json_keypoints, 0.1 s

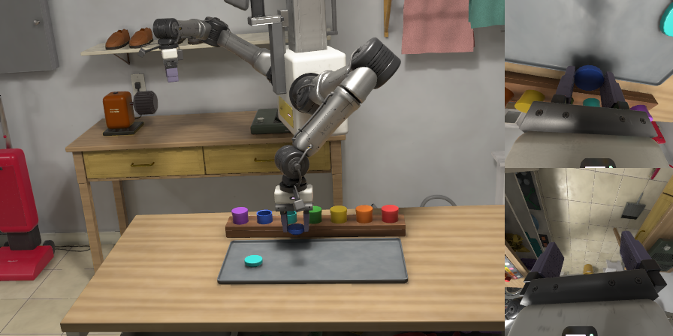R 453 -251 330, 0 0 -100, 0 -100 0, 94. L 217 624 67, 0 1 -100, 96 -29 0, 43. Base. Camera 546 2113 763, -14 -93 -33, -98 18 -8
{"right": {"points": [453.0, -250.8, 450.4, 452.9, -193.8, 330.4, 452.9, -307.8, 330.4]}, "left": {"points": [217.0, 622.7, 187.4, 247.2, 614.4, 67.3, 186.5, 632.7, 67.5]}, "base": [0.0, 0.0, 0.000]}

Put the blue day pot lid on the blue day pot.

{"left": {"points": [239.8, 574.6, 206.4, 267.3, 566.7, 86.4, 212.2, 583.3, 86.5]}, "base": [0.1, 0.0, 0.000]}
